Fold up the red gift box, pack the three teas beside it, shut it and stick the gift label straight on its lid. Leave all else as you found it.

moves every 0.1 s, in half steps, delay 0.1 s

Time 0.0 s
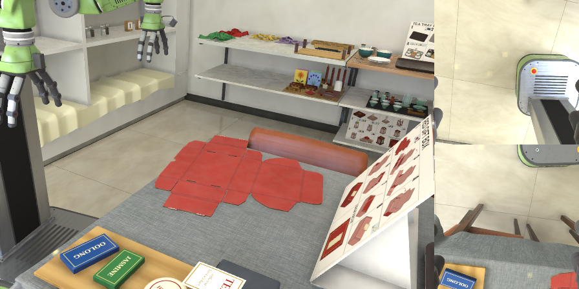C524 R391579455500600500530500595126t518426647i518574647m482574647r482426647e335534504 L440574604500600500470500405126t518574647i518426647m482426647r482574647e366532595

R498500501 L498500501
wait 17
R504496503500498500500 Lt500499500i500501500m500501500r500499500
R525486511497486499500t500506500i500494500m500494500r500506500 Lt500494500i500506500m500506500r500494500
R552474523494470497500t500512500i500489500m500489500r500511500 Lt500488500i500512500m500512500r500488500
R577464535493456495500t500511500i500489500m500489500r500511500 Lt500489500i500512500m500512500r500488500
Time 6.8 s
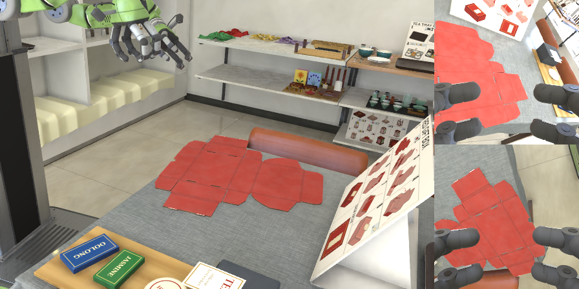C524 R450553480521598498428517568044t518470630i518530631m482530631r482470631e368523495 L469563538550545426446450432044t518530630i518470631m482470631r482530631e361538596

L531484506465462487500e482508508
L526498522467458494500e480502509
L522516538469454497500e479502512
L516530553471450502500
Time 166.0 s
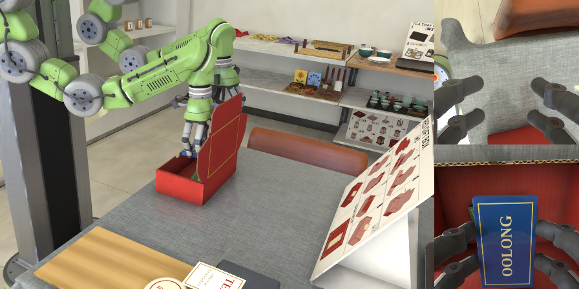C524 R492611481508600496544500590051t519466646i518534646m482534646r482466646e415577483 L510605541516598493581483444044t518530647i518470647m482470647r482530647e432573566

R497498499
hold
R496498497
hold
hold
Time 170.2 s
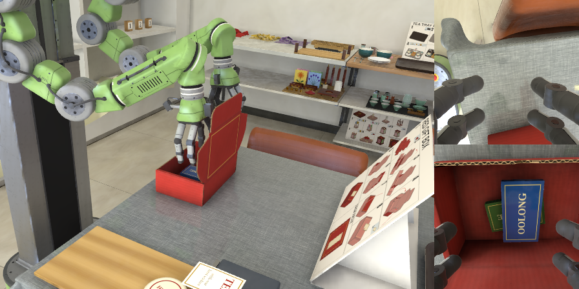C524 R487609474513599493543500590095t519445646i518555646m482555646r482445646e410580481 L510605541516598492581483444044t518530647i518470647m482470647r482530647e432573566

R442494388499500498500
R441498386
R441498386497502499500
R441498386
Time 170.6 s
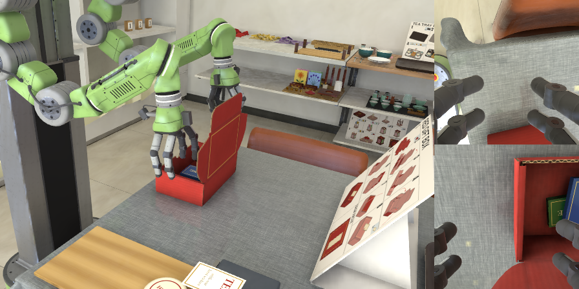C524 R476608450515599494543499590095t519445646i518555646m482555646r482445646e401581475 L510605541516598492581483444044t518530647i518470647m482470647r482530647e432573566

R445498386497500499500
R464498383
R484498378
R504496376
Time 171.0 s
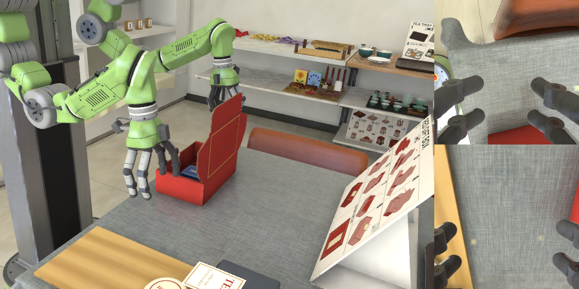C524 R467607426516598493543499590095t519445646i518555646m482555646r482445646e398581468 L510605541516598492581482444044t518530647i518470647m482470647r482530647e432573566

R518496377
R525494378
R525492378
R525492381
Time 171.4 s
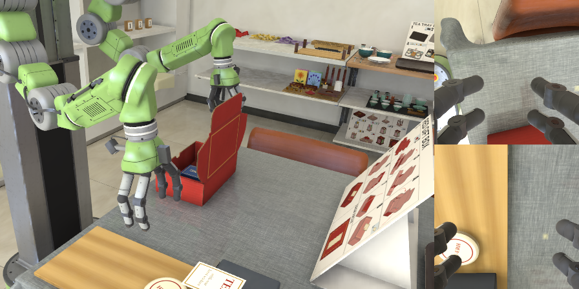C524 R471607401515599493543500590095t519445646i518555646m482555646r482445646e407575454 L510605541516598493581483444044t518530647i518470647m482470647r482530647e432573566

R526494387
R525504401498502501500
R524514420499502503500
R521528447501500506500
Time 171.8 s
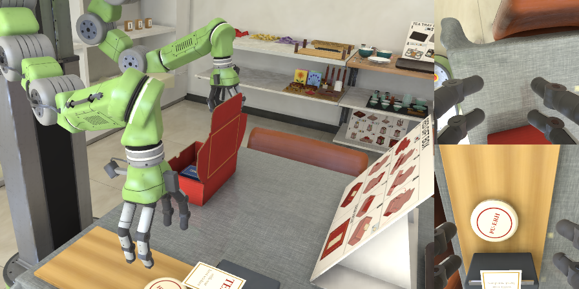C524 R476608378513599494544500590095t519445646i518555646m482555646r482445646e415566438 L510605541516598493581483444044t518530647i518470647m482470647r482530647e432573566

R518534471502500508500
R510524490
R503508501498500501500
hold
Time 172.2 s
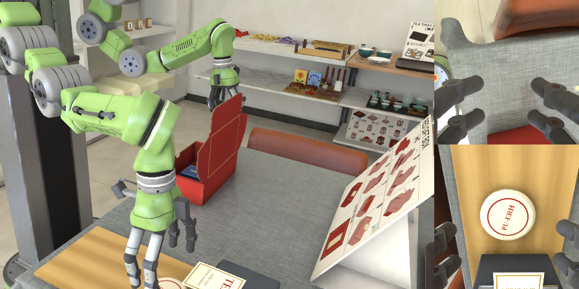C524 R479613372509600496544500590095t519445646i518555646m482555646r482445646e421558431 L510605541516598493581483444044t518530647i518470647m482470647r482530647e431573566

hold
hold
hold
R502498503
hold
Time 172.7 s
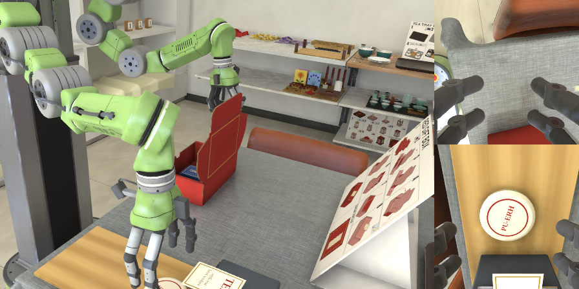C524 R479613373509599495544500590095t519445646i518555646m482555646r482445646e421559432 L510605541516598493581483444044t518530647i518470647m482470647r482530647e432573566

R500498504
hold
hold
R498498501
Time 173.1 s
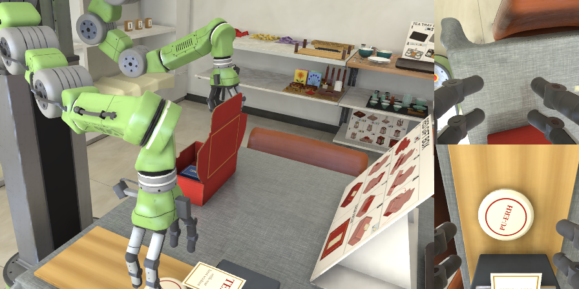C524 R480613373509599495544501590095t519445646i518555646m482555646r482445646e421559432 L510605541516598493581483444044t518530647i518470647m482470647r482530647e431573566

R498514501502500503500
R500542500504500507500
R502562499505500509500
R500564500
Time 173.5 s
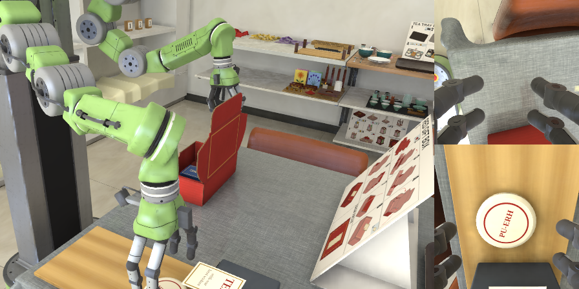C524 R480619373505600497544500590095t519445646i518555646m482555646r482445646e422557431 L510605541516598493581483444044t518530647i518470647m482470647r482530647e432573566

R501554502499500503500
R499542503
R498522501
R497510502
